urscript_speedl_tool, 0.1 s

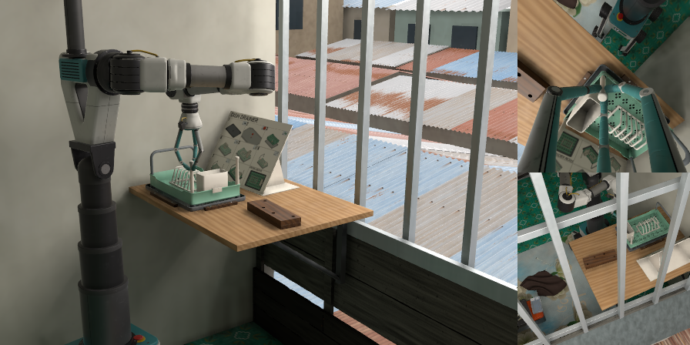R -243 592 2258, 0 100 0, -71 0 70, 5, tips 0 -10 197, 6 4 197, -7 5 197. Base. Camera 751, 0 26 97, 100 0 0

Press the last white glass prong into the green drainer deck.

speedl(in_tool([0.002, 0.000, 0.049, 0.00, 0.00, 0.00]), a=5)
rq_move(204)
set_thumb([0.000, 0.000, 0.000])
set_index([0.000, 0.000, 0.000])
set_middle([0.000, 0.000, 0.000])
set_base([0.000, 0.000, 0.00])
